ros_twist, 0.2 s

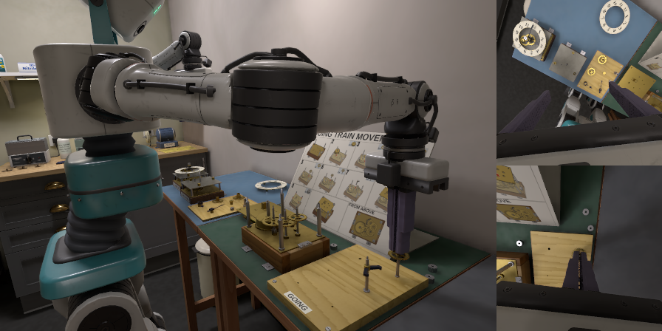R 466 -472 84, 0 0 -100, -8 -100 0, 3. L 353 239 317, 0 0 -100, 61 -79 0, 128. Base. Camera 1 -772 357, 46 86 -21, 87 -49 -7

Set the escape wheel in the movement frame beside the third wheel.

right_twist: {linear: {x: 0.000, y: 0.000, z: 0.075}, angular: {x: 0.00, y: 0.00, z: 0.00}}
right_gripper: {position: 0.000}
left_twist: {linear: {x: 0.000, y: 0.000, z: 0.000}, angular: {x: 0.00, y: 0.00, z: 0.00}}
left_gripper: {position: 0.128}
cmd_vel: {linear: {x: 0.000, y: 0.000}, angular: {z: 0.00}}
